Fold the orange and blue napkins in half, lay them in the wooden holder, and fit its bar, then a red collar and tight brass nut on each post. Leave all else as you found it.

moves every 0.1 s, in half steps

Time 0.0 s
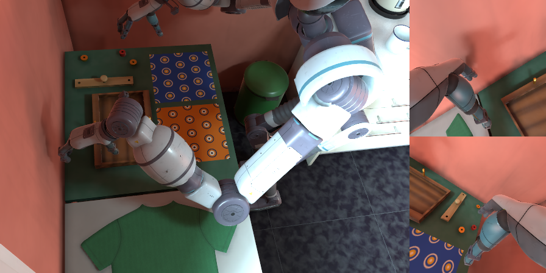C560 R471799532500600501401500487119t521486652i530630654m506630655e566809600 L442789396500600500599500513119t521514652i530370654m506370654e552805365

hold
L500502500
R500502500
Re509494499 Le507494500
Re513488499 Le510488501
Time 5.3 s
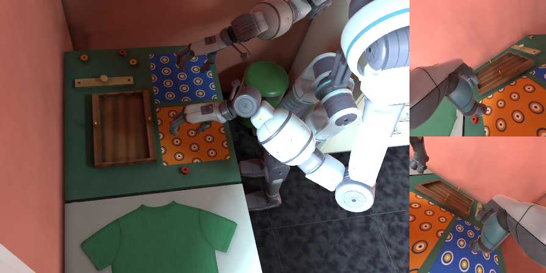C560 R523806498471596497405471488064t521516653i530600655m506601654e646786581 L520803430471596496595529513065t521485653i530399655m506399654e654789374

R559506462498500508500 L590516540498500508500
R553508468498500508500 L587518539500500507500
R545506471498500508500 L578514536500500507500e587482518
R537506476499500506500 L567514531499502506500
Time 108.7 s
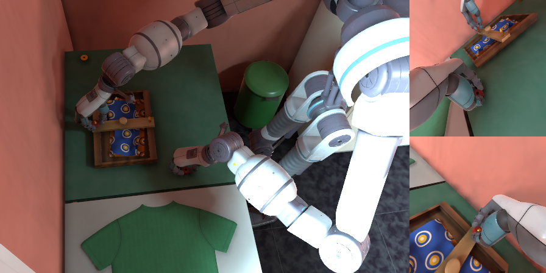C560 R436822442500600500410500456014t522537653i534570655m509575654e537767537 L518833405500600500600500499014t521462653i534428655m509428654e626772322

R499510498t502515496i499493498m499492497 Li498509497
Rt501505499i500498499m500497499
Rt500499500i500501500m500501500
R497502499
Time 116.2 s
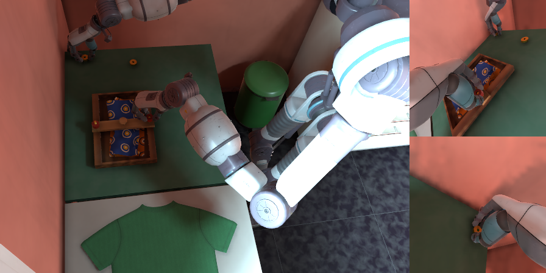C560 R413833528500600500400500492018t521537653i534574655m509578655e546757566 L483818450500600500597500474013t521461653i534428655m508428654e582780355

L499506498502532499500
L499506498502534499500
L500506500500532500500
L500506500502530499500
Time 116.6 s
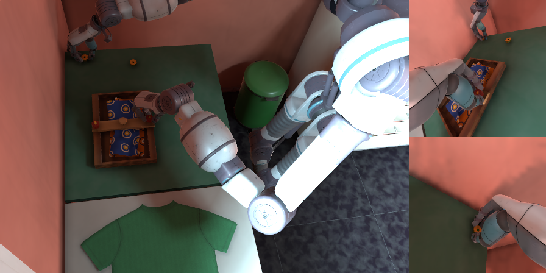C560 R413833528500600500400500492018t521537653i534574655m509578655e546757566 L483819450500600499588500452013t521461653i534428655m508428654e579776349

L499508498502524499500
L501506497502514499500
hold
hold
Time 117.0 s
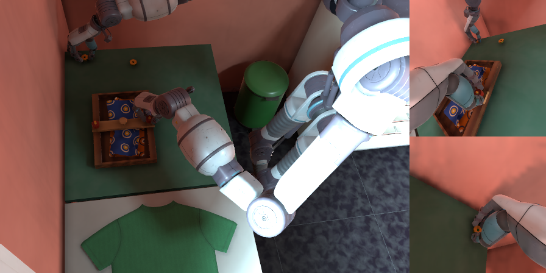C560 R413833528500600500400500492018t521537653i534574655m509578655e546757566 L483820450500600500583500444013t521461653i534428655m508428654e577773346

L500504500
L500508500
L500510500
L500510500t500486496i498507497m500508496
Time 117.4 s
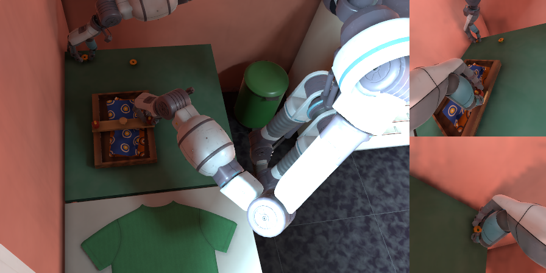C560 R413833528500600500400500492018t521537653i534574655m509578655e546757566 L483822450500600500583500445013t521461653i534428655m508428654e578774346

Lt500495499i499503499m500503499
Lt500501500i500499500m500499500
hold
Li500499500m500499500
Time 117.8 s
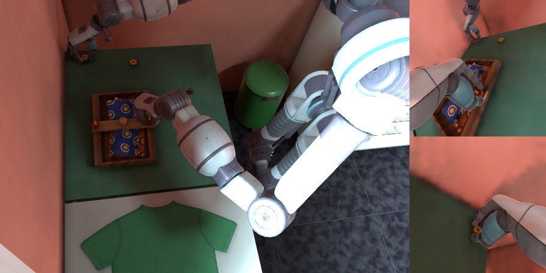C560 R413833528500600500400500492018t521537653i534574655m509578655e546757566 L483822450500600500583500445016t521463654i534427655m508426655e578774346

Lt500501500i500499500
Lt500503499i500496500m500497499
Lt500506499i500490500m500492499
Lt500508500i500485500m501487500
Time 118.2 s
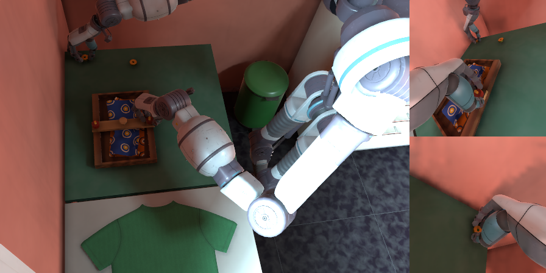C560 R413833528500600500400500492018t521537653i534574655m509578655e546757566 L483822450500600500583500445026t521467653i534421654m508420654e578774346

Lt500509501i500482500m501488501
Rt503514497i499494498m499492497 Li499490500
Lt500502500i500498500m500494501
L500502500i500502500
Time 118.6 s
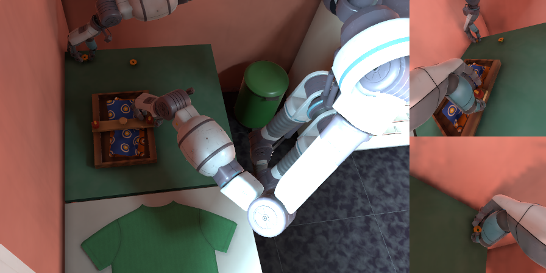C560 R413833528500600500400500492018t522537654i534575655m508577654e546757566 L483822450500600500583500445044t521474654i534408654m509411654e578774346

Li500502500e497494495
Lm501497501
Li500501500
hold
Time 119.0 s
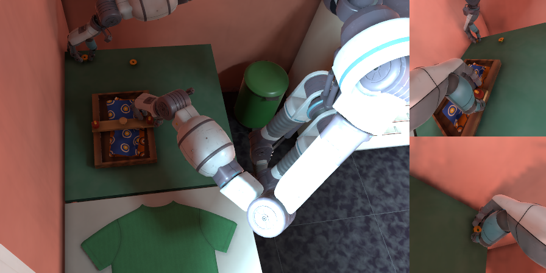C560 R413833528500600500400500492018t522537654i534575655m508577654e545757566 L483822450500600500583500445043t521473653i534410654m509410654e577773346

hold
R500486500 L501490502
R500470500t501514496m500493497 L500474500
R498446501e497478521 L499454498m500501500
R502432499e495474525 L502444489500496500500
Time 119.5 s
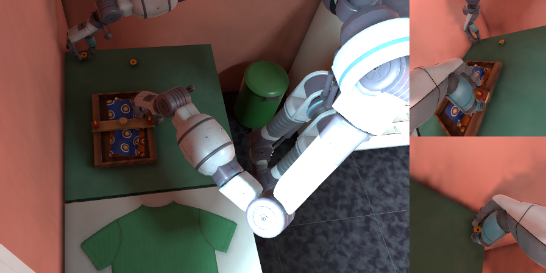C560 R413828528500600500400500492018t522537654i534575655m509577654e546755569 L483817450500600500583500445043t521473653i534410654m510408655e576772345

R504416488500494500500t500515496 L509446466500486500500m499502499
R509418470501486497500t500514496 L517456441500478500500
R513434449501476497500t501515496 L521472425500470500500
R518458432500466500500t501517495i499493497m500492496 L521486415500466500500
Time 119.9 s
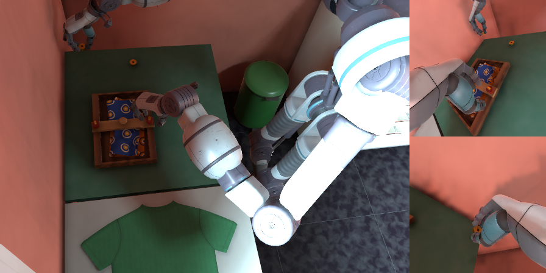C560 R414811522500600500401500483018t521537654i534575655m509578654e544750573 L486807439500600501590501457043t521473653i534410654m509410654e581771338

R521486422500462500500t502519494i499492497m500491496 L523496414499466498500
R520494423499462498500i498491497m500490496 L523494414497466499500
R519500422499464498500m499490496 L521494415497466499500e549492461
R519500422497464499500 L523496414499466498500e549490461
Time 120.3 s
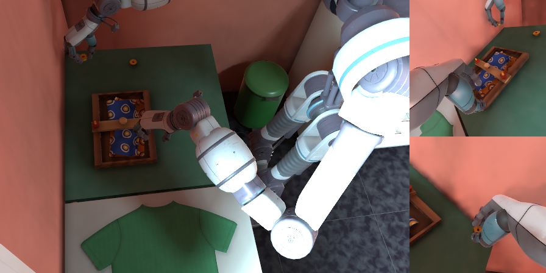C560 R419809506500600501410500457018t521538653i534574654m509578654e542750571 L491806421500600500598500481043t521473653i534410654m509410654e593770330

R520500420498462501500t501516496i499493498m499491497 L522494412500466500500e548490464
R520502423500462500500t502518495i499492498m500490496 L523496414498466501500
R521502422499462498500t501516496m500491497 L521494418497468499500
R519498422499464498500t502518495m500490496 L520494423499470498500
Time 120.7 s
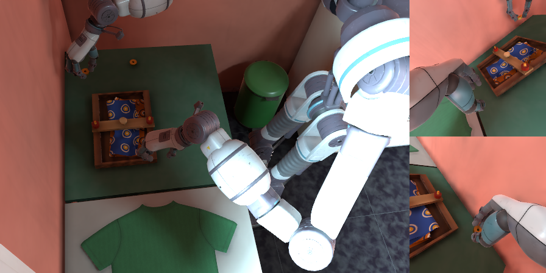C560 R423809489500600500425500434018t521538653i534574655m509578654e538750565 L496805403500600501600500506043t521473653i534410654m509410654e604768323

R520502423500464500500t502519494 L517496434499474498500
R520502423500464500500t502516495m499491496 L516498447497478499500
R521500425499462498500t501513496i499494498m499492497 L508498461498484501500
R520500423499462498500t501515496i499493498 L507498474500490500500e510492489
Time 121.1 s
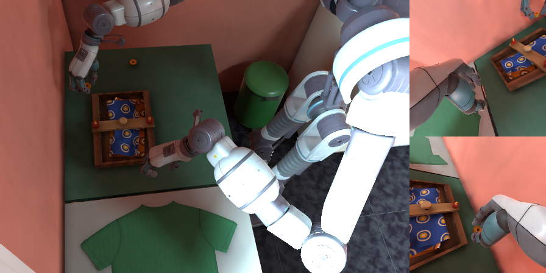C560 R427809473500600500445500416018t521537653i534574655m509578654e532751557 L499804391500600501598500522043t521473653i534410654m509410654e610767319

R520500423500464500500t501516496m500491497e469496456 L503500486499494498500e502492492
R520500423500464500500t502518495i498492497m500490496
R518498424500464500500t502519495
R518504429499466498500
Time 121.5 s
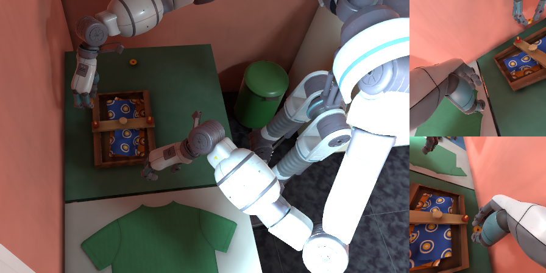C560 R431810457500600500470500405018t521537653i534574654m510578654e526751547 L499804389500600500597500525043t521473653i534410654m509410654e610766319

R517502437499470498500
R513498449500476500500 L500498500
R510500463500482500500
R507498477500488500500
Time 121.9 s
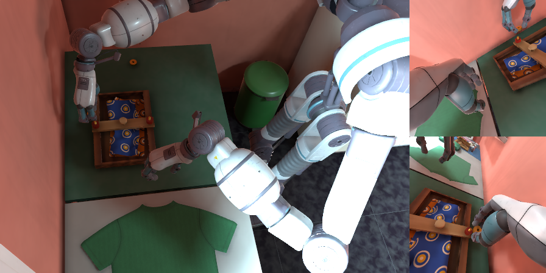C560 R434810445500600500488500401018t521537653i534574654m510578654e522751538 L499804389500600500597500525043t521473653i534410654m509410654e610766319

R504498488
hold
hold
hold
hold
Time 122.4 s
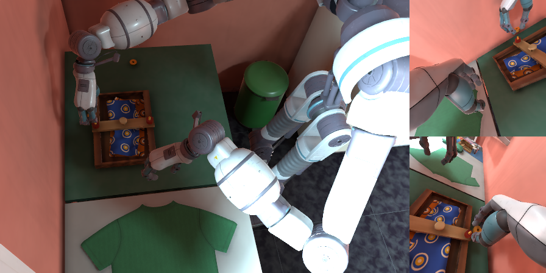C560 R435810444500600500490500401018t521537653i534574654m510578654e522751537 L499804389500600500597500525043t521473653i534410654m509410654e610766319

R512506504
R523512507
R518516505
R504514500
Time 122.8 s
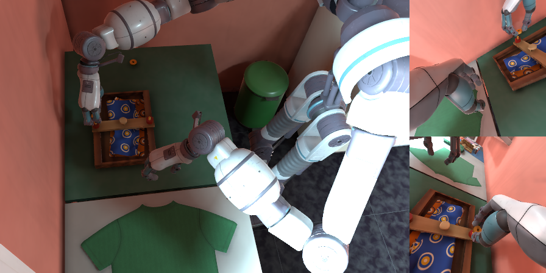C560 R438812444500600500490500401018t521537653i534574654m510578654e524752539 L499804389500600500597500525043t521473653i534410654m509410654e610766319

R497512495
R496514493
R497510495
R498508497
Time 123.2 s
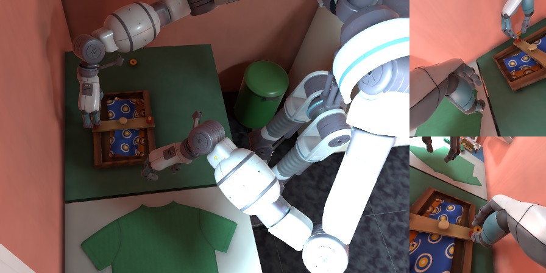C560 R437814443500600500490500401018t521537653i534574654m510578654e524753537 L499804389500600500597500525043t521473653i534410654m509410654e610766319

R498506497
R497506499
R498506501
R500506500
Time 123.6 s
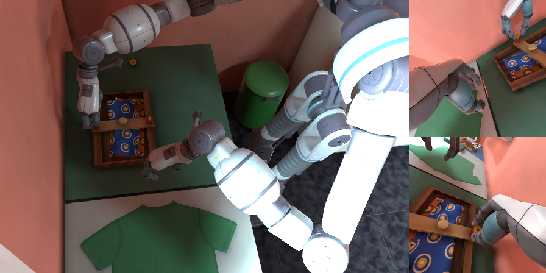C560 R437816443500600500490500401018t521537653i534574654m510578654e524753536 L499804389500600500597500525043t521473653i534410654m509410654e610766319

R502506499
R501506502
hold
hold
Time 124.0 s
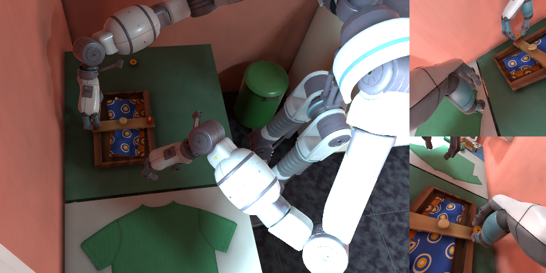C560 R437817443500600500490500401018t521538653i534574654m510578654e524754536 L499804389500600500597500525043t521473653i534410654m509410654e610766319

R500500500
hold
Rm499489495
R500502500500510500500
R500504500500520500500
R502504499500530500500
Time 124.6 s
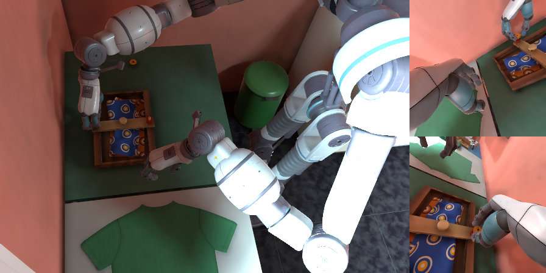C560 R437818443500600500483500401018t521537653i533574654m509577654e525754537 L499804389500600500597500525043t521473653i534410654m509410654e610766319

R502502499500540500500
R501502497500548500500e523514528
R501504497498552501500
R502502499498552501500
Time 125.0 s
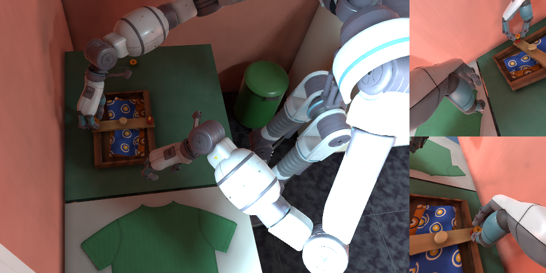C560 R437818443501600500452501412017t521538653i533574654m509578654e529758542 L499804389501600500597499525043t521473653i534410654m509410654e610766318

R502500499500544500500t502514496i499495498m499492497
R502500499500526500500t501505499i500498500m500497499
Rt500499500i500501500m500499500
R500500500501502502500m501500500
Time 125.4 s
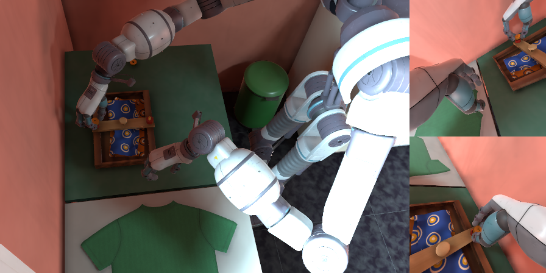C560 R437818443501600500435500424020t521537654i534575655m509579654e533761543 L499804389500600500597500525043t521473653i534410654m509410654e610766318

Rt501499500
Rt500499500i500501500m500500499
Rt500497500i500503500m499503499
Rt500493500i500509500m499507500
